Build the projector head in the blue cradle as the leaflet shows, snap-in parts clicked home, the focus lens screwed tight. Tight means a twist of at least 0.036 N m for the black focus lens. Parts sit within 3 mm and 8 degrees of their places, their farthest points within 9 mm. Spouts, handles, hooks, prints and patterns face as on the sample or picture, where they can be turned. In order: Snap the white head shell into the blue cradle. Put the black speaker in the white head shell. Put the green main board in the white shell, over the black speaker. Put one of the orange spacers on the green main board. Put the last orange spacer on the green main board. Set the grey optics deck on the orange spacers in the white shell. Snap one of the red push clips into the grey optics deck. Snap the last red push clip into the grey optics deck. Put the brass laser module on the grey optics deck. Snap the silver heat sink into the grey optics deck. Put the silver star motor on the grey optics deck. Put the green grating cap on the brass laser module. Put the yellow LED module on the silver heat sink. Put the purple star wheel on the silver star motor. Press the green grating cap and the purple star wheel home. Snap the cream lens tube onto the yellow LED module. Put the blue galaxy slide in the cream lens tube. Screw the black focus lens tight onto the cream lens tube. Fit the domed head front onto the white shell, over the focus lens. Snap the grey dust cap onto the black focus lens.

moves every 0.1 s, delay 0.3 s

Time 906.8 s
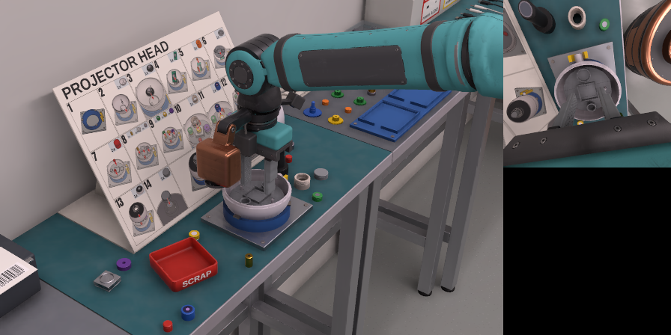C533 R503686518500600500580500440036

R519494553499502501500
R520499557498504502500
R520504557497506503500
R519509555497506503500
R517514549497506503500
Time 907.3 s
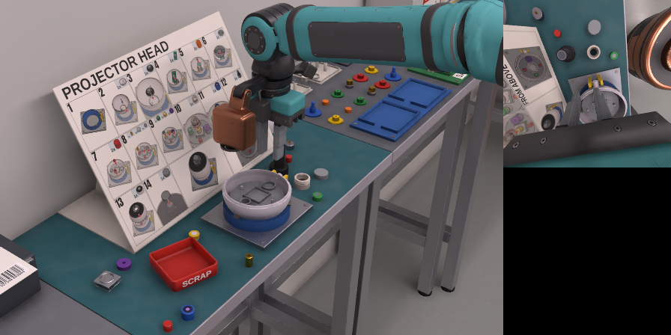C533 R510680536499600499579500439024

R515519542498505502500
R512523532498504502500
R508527523499504502500
R505527514499503502500
R503522507
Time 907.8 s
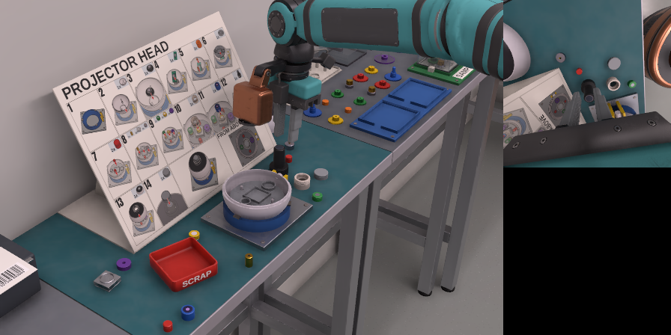C533 R518687559494600494574500432024

R502515502
hold
hold
hold
hold
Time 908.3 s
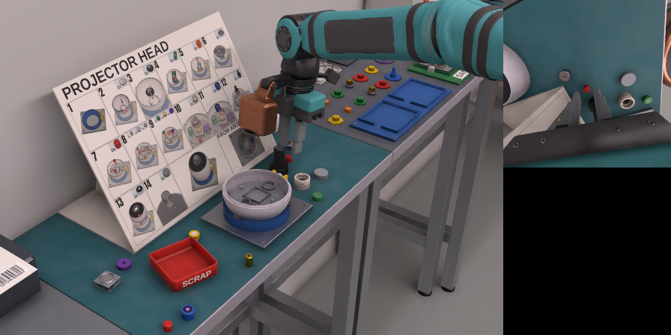C533 R520696563492599493572500430024

hold
hold
R499498499
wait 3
R500504499
R500509499
R500513499
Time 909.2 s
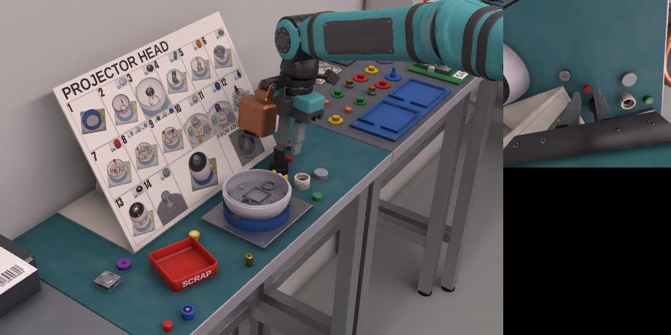C533 R519696563492599493572500430024

R501512499
R501508499
hold
R500501499
R500499499500500500476
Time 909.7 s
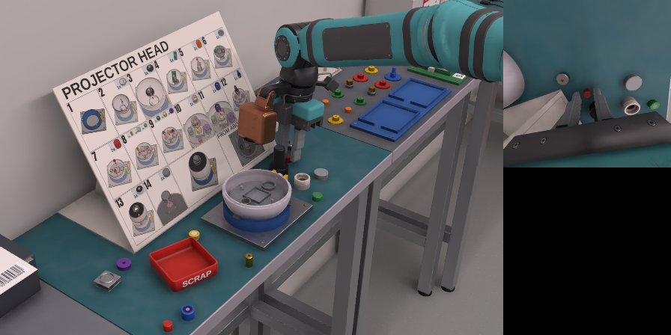C533 R519701563492599493572500430024

R500499499
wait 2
R500498499
R500493499
R500486499500502500500
R499474497500507500500
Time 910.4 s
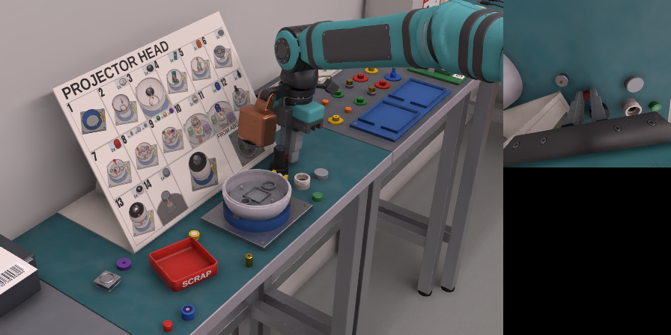C533 R519701563492599493572500430013

R498463495500514500500
R495457491500522500500
R493457486500528500500
R490463480500531500500
R487468475500532500500
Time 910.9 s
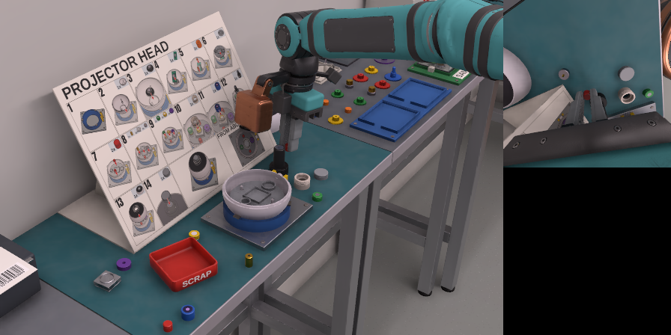C533 R519692562492599493564500423013

R483476468500533500500
R480483462500535500500
R477490456500538501500
R475496451500541501500
R473501448500544501500
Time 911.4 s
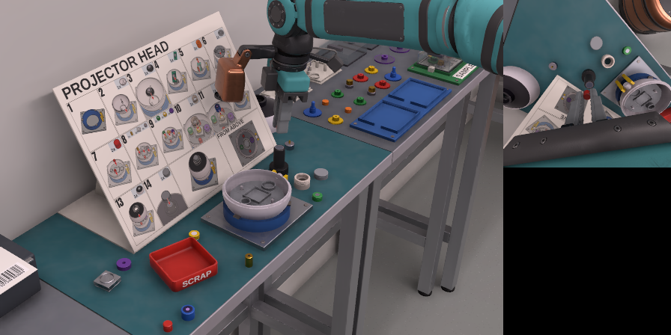C533 R513678553490599498522500402013

R473506448500544500500
R475509452500538500500
R480513458500530500500
R486514471500519501500
R493513483500510501500
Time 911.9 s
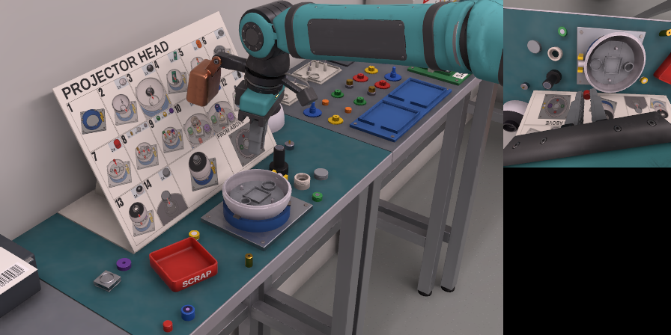C533 R501678532491599504460500408013

R497508493
R500504497
hold
hold
hold
